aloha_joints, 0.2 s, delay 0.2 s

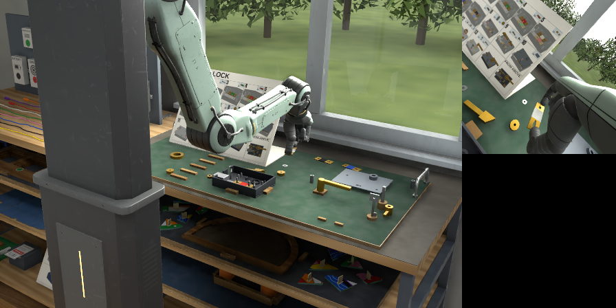R joints 9 17 85 16 -69 -25, 682 -24 100, -1 3 -100, 97 25 0, 35, tips 20 19 134, 21 93 135, 8 53 76, -13 51 68. Torso joints 807. Base. Camera -800 -758 735, 78 51 -37, 55 -83 1
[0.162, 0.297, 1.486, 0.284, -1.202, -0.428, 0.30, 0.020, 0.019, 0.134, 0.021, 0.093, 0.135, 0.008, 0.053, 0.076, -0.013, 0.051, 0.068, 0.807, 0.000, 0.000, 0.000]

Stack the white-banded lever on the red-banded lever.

[0.135, 0.255, 1.553, 0.213, -1.196, -0.297, 0.17, 0.020, 0.032, 0.131, 0.023, 0.080, 0.131, 0.008, 0.053, 0.076, -0.013, 0.051, 0.068, 0.807, 0.000, 0.000, 0.000]
